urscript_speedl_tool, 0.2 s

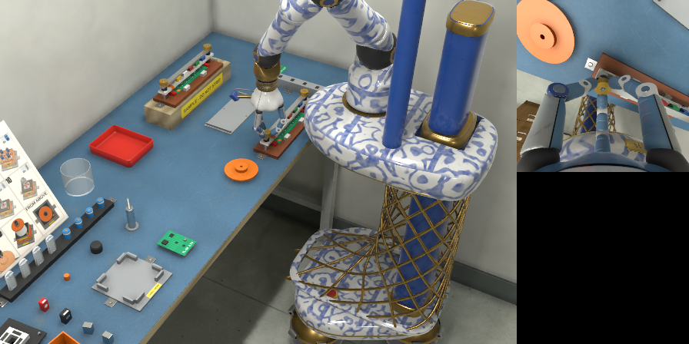R 26 1197 1612, 0 100 -1, 55 0 84, 21, tips 0 -18 146, 16 9 146, -17 8 146. Base. Camera 1275, 0 64 77, 100 0 0

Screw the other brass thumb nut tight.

speedl(in_tool([0.002, 0.001, 0.000, -0.01, -0.02, 2.12]), a=5)
rq_move(245)
set_thumb([0.000, 0.000, 0.000])
set_index([0.000, 0.000, 0.000])
set_middle([0.000, 0.000, 0.000])
set_base([0.000, 0.000, 0.00])
